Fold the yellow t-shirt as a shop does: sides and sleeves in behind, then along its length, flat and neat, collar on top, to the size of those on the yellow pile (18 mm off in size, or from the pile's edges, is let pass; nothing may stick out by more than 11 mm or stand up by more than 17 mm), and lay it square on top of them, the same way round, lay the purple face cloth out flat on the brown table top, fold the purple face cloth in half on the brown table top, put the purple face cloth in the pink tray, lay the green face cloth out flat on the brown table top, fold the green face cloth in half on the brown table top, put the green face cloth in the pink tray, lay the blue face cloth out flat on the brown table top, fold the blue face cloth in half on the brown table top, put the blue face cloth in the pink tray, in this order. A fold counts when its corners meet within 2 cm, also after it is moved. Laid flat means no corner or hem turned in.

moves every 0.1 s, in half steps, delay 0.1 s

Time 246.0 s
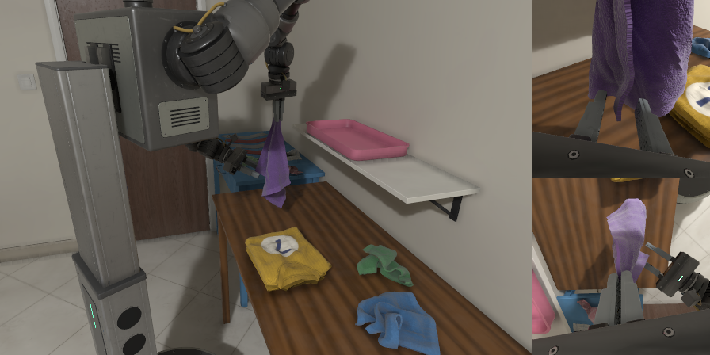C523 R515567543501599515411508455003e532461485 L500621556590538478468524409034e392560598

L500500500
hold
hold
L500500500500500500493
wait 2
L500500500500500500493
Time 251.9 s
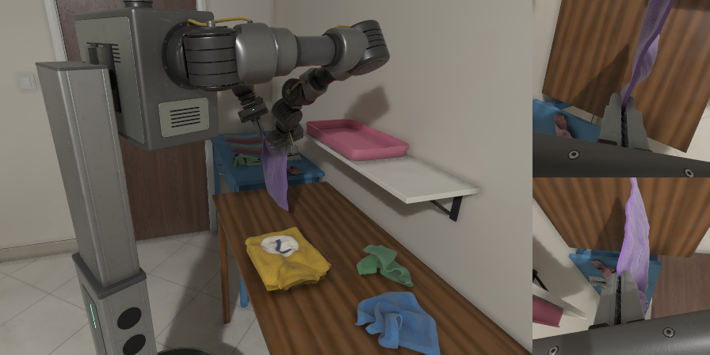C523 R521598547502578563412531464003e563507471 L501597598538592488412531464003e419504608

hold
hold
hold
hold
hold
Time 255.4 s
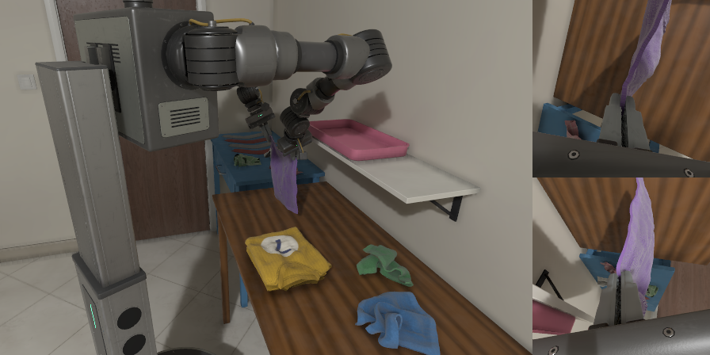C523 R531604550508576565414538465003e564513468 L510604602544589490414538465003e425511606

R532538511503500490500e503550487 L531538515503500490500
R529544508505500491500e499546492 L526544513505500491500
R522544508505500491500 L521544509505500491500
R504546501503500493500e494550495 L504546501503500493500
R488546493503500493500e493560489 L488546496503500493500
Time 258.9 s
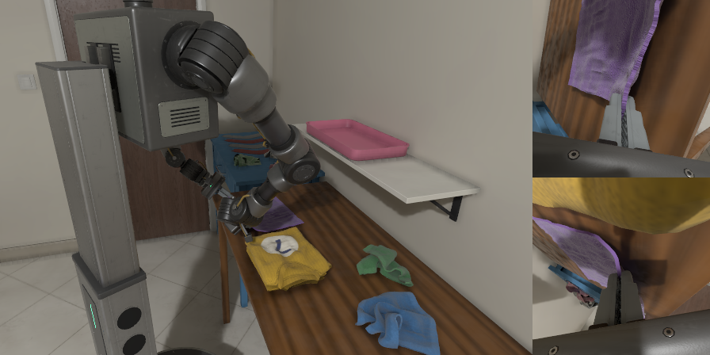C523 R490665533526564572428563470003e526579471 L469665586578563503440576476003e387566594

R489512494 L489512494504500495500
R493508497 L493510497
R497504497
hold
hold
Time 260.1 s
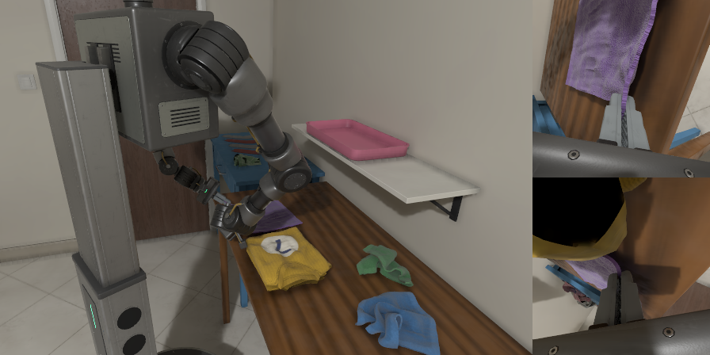C523 R487668531527563573429564472003e520583469 L465669585581558504444580478003e385571590

R489510494 L488510496502498494500
L494504498
R497502497
hold
hold
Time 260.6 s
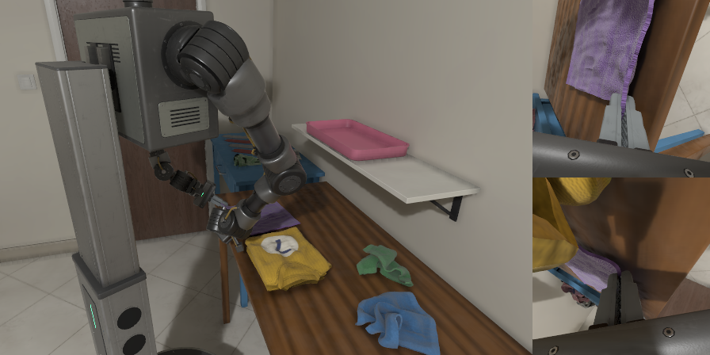C523 R484670530528562573429564472003e517585468 L462670584583555506447582478003e383574587

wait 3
L503500500
hold
L503498500
hold
hold
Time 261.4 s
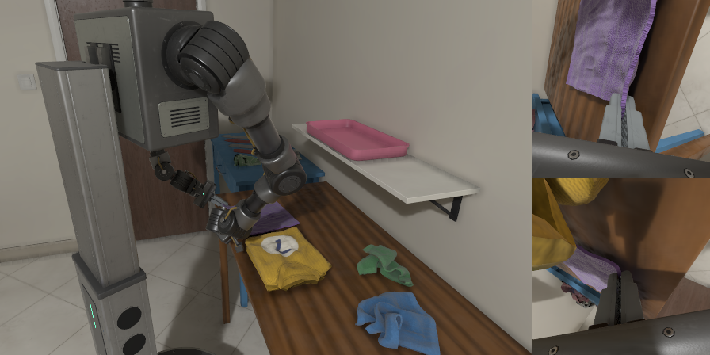C523 R484670530528562573429564472003e517585468 L463670584583555506447582478003e383574587

hold
R500500500500500500517 L500498500500500500517
R500498500
L500498500
L498498499
R495500496 L493500499
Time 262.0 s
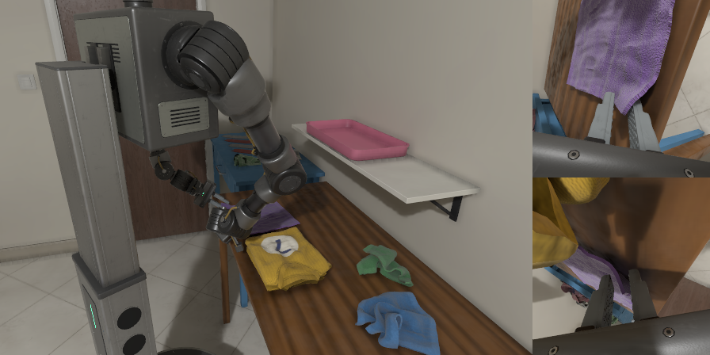C523 R484670530528563573429564472020e518585468 L463670584583555506447582478020e383574587

R488500493499500502500e495508493 L485502496
R477500487e493510489 L475500493
R471496484497500503500e492510491 L466496491e485490506
R473488483495500506500e503502493 L467488493498502506500e483476517
R479480485491502511500 L473480499497502510500e484464529
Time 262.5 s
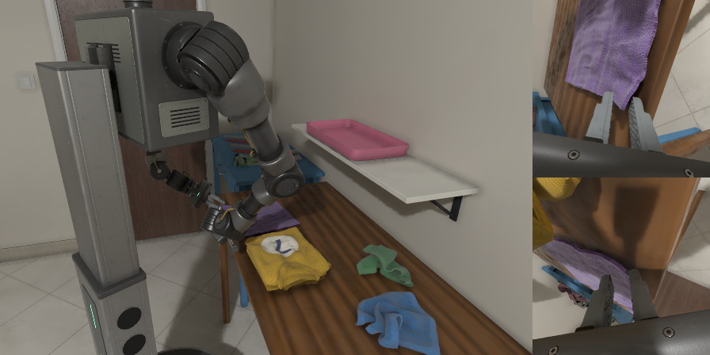C523 R480670528527564572428563471020e516586467 L457670582583555506447582478020e381573588

R490472490486504514500 L485472506493500518500e487448538
R498464496482504516500 L494466508491500521500e486442540
R504458498483504515500 L498458512491500521500e481440536
R503458497486504514500 L497456510493500518500
R501456498488504511500 L495456509493502515500
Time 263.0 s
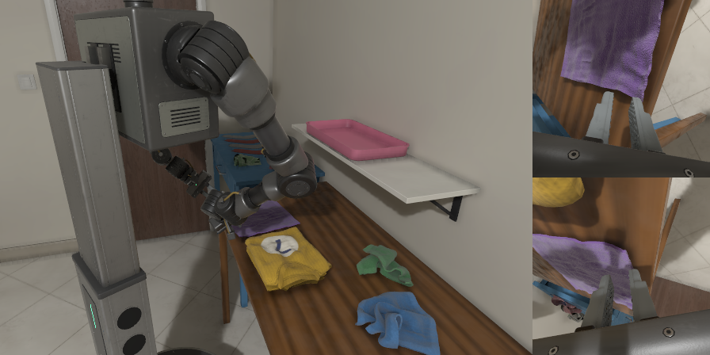C523 R478662526520575562420550466020e525584462 L454662584574567502435572474020e376561596

R501456498488504511500 L497456510493502515500
R503456500490504510500 L498456512494500513500
R504458501490504510500e508514455 L500456510494500513500
R503460500491504508500 L498458509496500512500
R503462500492502506500 L498462509497500510500
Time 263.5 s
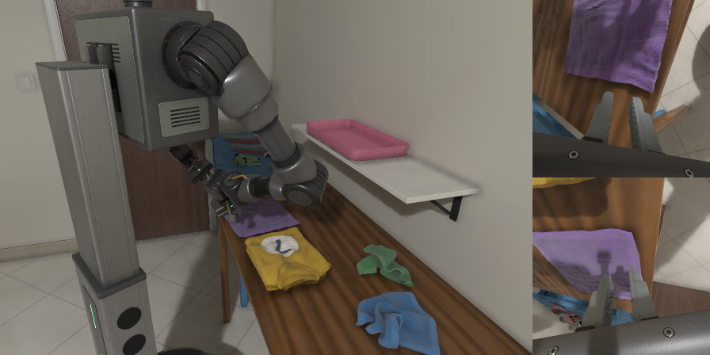C523 R478651526515583554415539465020e530586451 L454651587565576498427562471020e373548602

R503470500495502506500 L497470507497500507500
R502478501496502505500 L499478504498500506500
R502490501 L500490503497500503500
L502496501
hold
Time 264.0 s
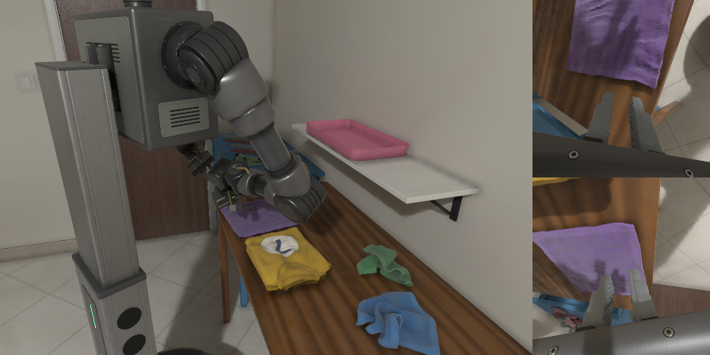C523 R479645526513585551413534465020e526592442 L453645588561579497424557469020e372542605

hold
hold
hold
R502498501e505496504
R503498503502504504500e508494506
R505496507503508505500
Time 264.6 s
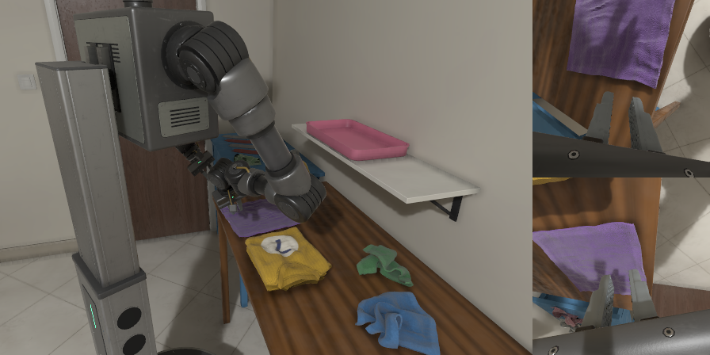C523 R479645526513585551413534465020e526591443 L453645588561579496424557469020e372541605

R504496508504510508500e509494505
R506494512507512511500e512492507
R507494513507516513500e518488510
R510494513507518516500e520486511
R513492516508520519500e521482512
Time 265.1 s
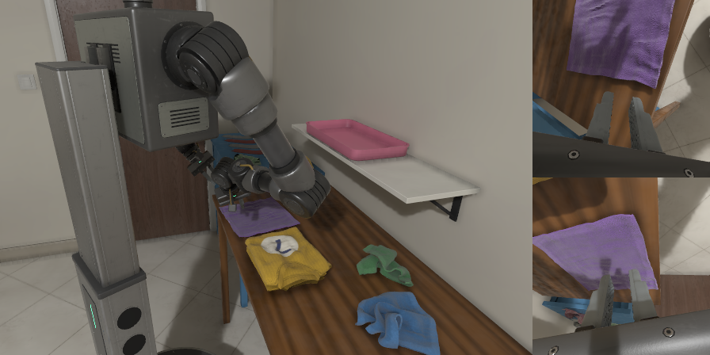C523 R481644528511584554407527476020e529589445 L453645588561579496424557469020e372542605

R513490519508522522500e524480512
R513490519508526525500e524478515
R515490517509528528500e529474516
R516490515507530529500e530472517
R519490515506530531500e532468518
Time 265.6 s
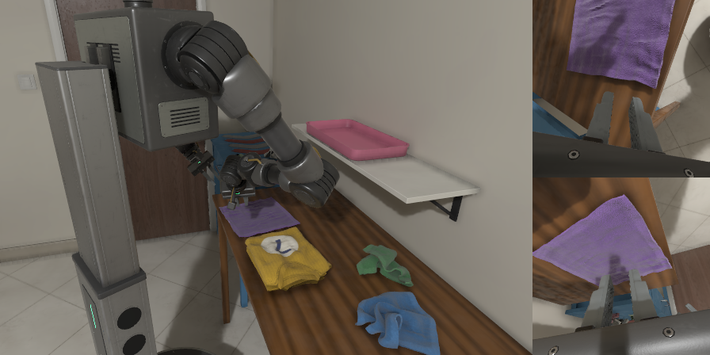C523 R484641533506581558400508498020e535584449 L453645588561579496424557469020e372541605

R520490514503532534500e532466518
R524488512502534535500e533464516
R525488510500538538500e532462518
R526488509497540539500e533460519
R529490506494540539500e533456519
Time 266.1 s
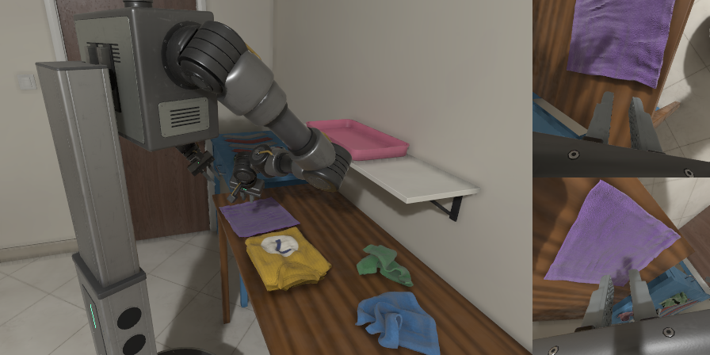C523 R489639536499581559406479528020e543575453 L453645588561579496424557469020e372542605

R532490502493542538500e532454518
R534490499490544538500e532452518
R535488495488546540500e530452517
R539488493485548537500e530452514
R540488492484550536500e527450514
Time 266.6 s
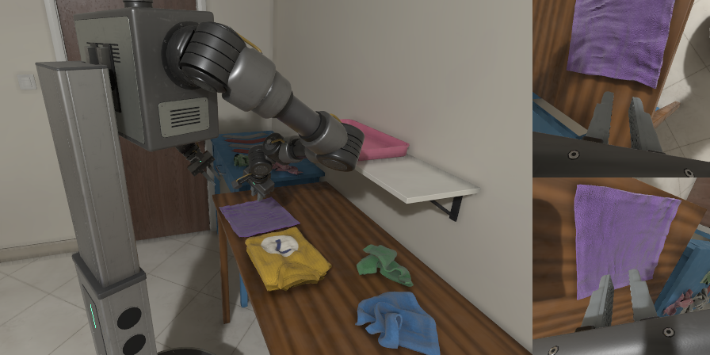C523 R498636536493584554435455561020e551564457 L453645588561579496424557469020e372542605

R543488488484550533500e524450515
R544486487482552532500e526448513
R545486485482552529500e524450512
R547484484479554526500e521450512
R546484481480554525500e518452510
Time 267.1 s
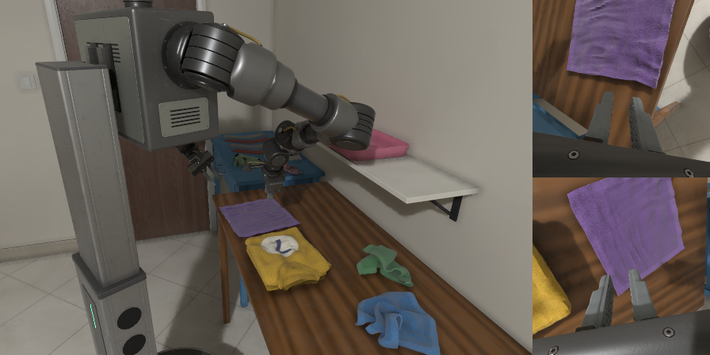C523 R509633533491589545481454587020e558552460 L453645588561579496424557469020e372542605

R545482480481552520500e516454508
R545484480482552519500e516456505
R544482481482550516500e513460506
R541482482483548515500e512462504
R539480480484546513500e510464503
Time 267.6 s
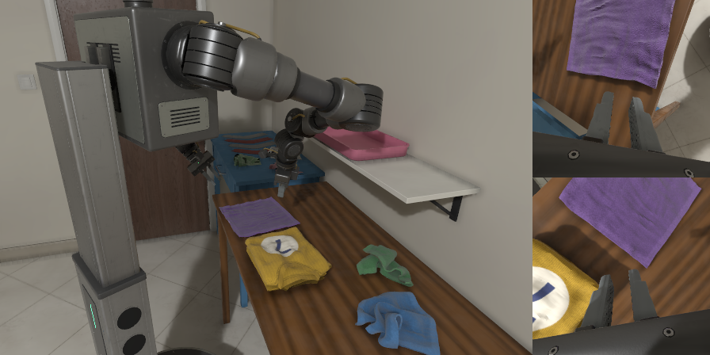C523 R520628528493594534528469591020e562541461 L453645588561579496424557469020e372541605

R535482482487542510500e510464503
R531484484488536508500e507468503
R528486484489532507500e506474502
R524486486491530505500e504480501
R520488488492524504500e503482503
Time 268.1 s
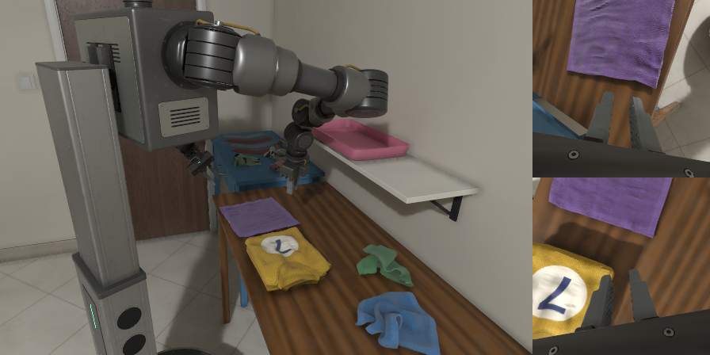C523 R528624524496597525558482579020e565532462 L453645588561579496424557469020e372541605

R515490491493518502500e502484504
R511494493496514502500e502490501
Re502492501
hold
R500498500
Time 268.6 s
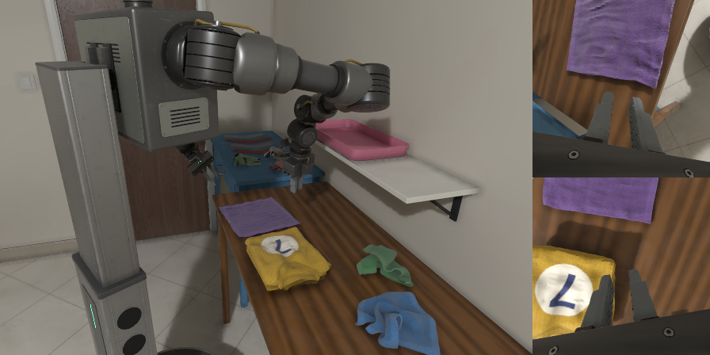C523 R531623522497597522569486571020e565529462 L453645588561579496424557469020e372542605

hold
hold
hold
L509494495497496503513
L521486486497492507500
L536474475491488514500
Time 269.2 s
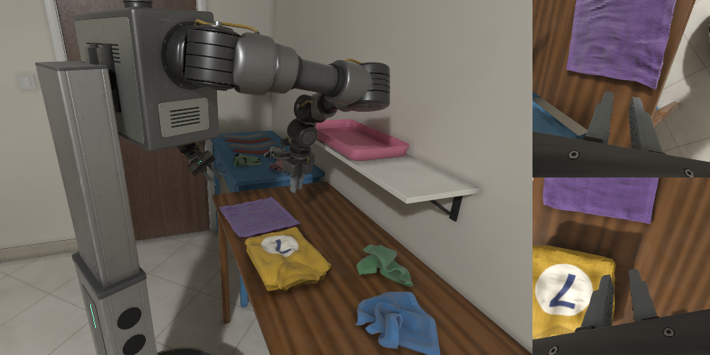C523 R531622522497597522568486572020e565529462 L454644588560580497424556467027e372541605

L544468468489484517500e554480516
L555462464488480518500
L555462464486480520500
L554460462486480520500
L552460465488480521500
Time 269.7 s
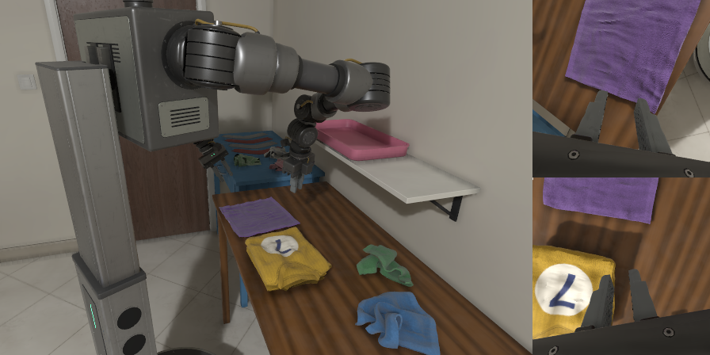C523 R531622522497597522568486572020e565529462 L466636580549587496423541451033e386537608

L552462465488480521500
L552462465486480520500
L552462465486480520500e602468492
L551464466486480520500e600464488
L543470473490484515500
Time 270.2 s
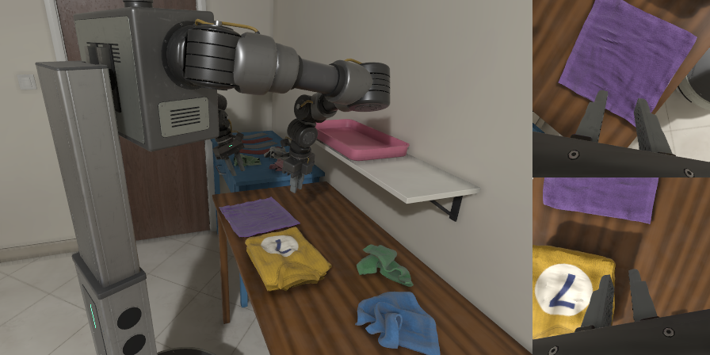C523 R531622522497597522568486572020e565529462 L479626571534594494427522435033e409531608

L529478480493488512500
L514488489
hold
hold
R500500500 L498500499500500500500
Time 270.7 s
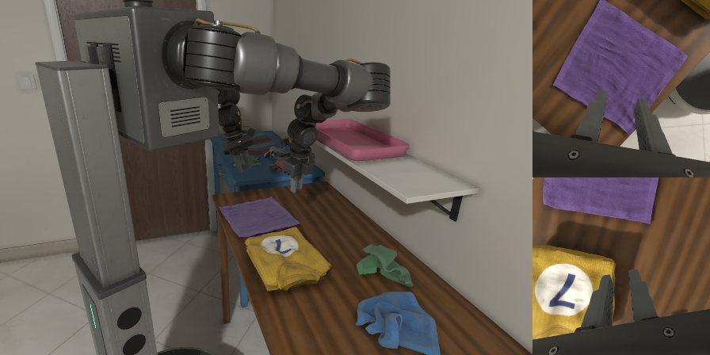C523 R531622522497597522568486572020e565529462 L484623567528596492431514429033e421527606

hold
B500500501
B500500507
B500500515
B500500524
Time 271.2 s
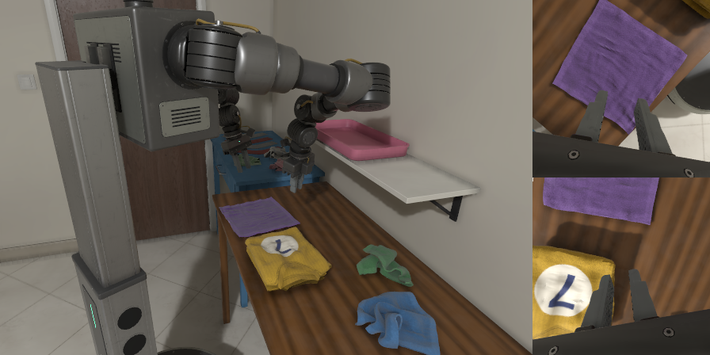C523 R530623523496597522568486572020e565529463 L483623568528596492432514428033e420527606

L497500503 B500500531
R497500503 L497500503 B500500539
B500500546
B500500553
L497500500 B500500558
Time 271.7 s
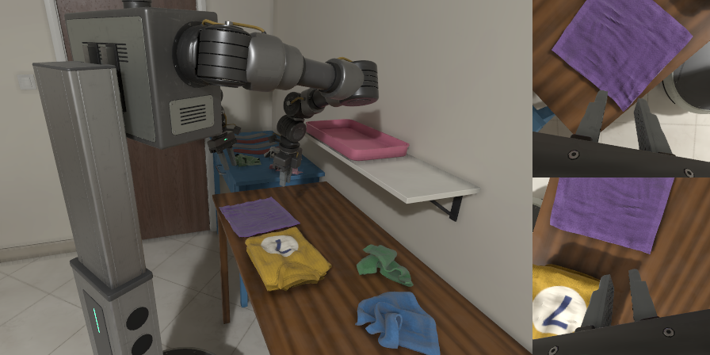C523 R520623538493597522557486581020e564529480 L467623575529596496442514420033e402527605

R497498500 B500500564
B500500569
B500500574
R498500501 B500500578
L497498499500498500500 B500500580
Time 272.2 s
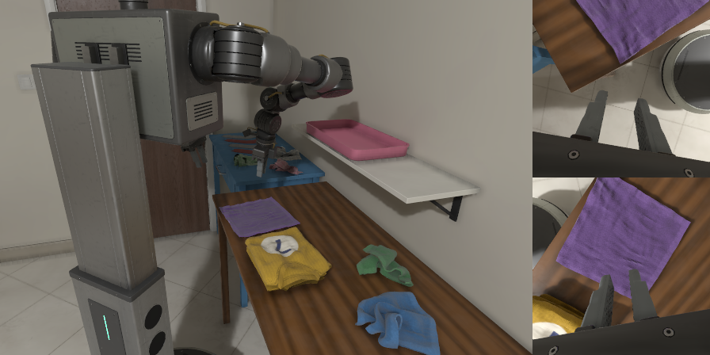C523 R494623562488597519532486594020e550529521 L432623583529596504467514407033e359527591

B500500582
B500500584
B500500584
B500500584
B500500585
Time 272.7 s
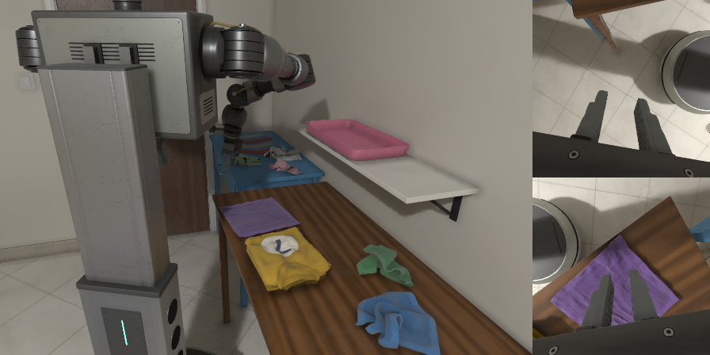C523 R462623577483597515505486599020e531529550 L397623580526596512495514401033e328527571

B500500584
B500500580
B500500578
B500500573
L502500500 B500500569
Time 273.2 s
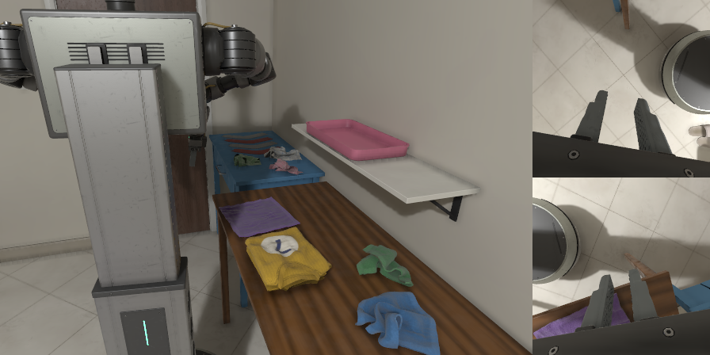C523 R425623583480597509476486596020e498529578 L362623566522596519524514404033e298527537

B500500564
L502500500 B500500558
B500500552
B500500544
B500500538
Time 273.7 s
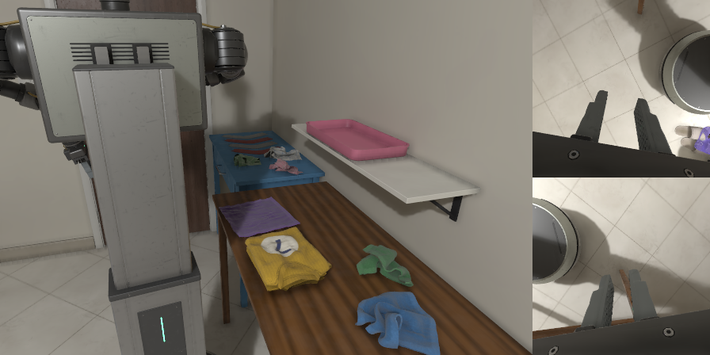C523 R396623579478597504454486588020e464529593 L338623549517596524546514412033e282527501

R504500500 B500500530
L504500502 B500500523
R504500502 L504500502500502500500 B500500515
hold
B504500501
